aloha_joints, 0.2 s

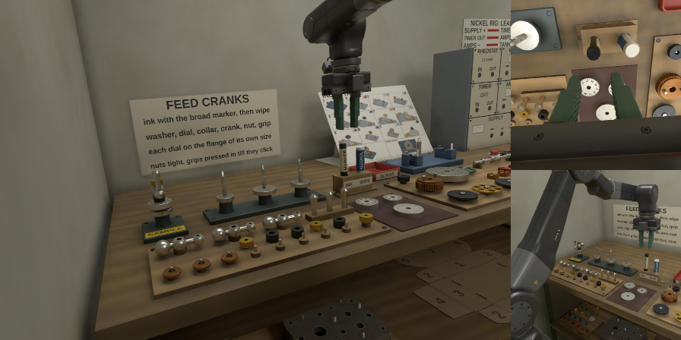R joints 0 46 53 0 80 -1, 685 -67 1045, 0 -1 -100, 3 -100 0, 32. Torso joints 466. Camera 19 415 1129, 92 -32 -22, -35 -93 -8
[0.001, 0.811, 0.928, -0.005, 1.404, -0.026, 0.29, 0.466]

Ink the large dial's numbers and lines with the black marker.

[-0.002, 0.875, 0.909, -0.005, 1.359, -0.023, 0.29, 0.466]
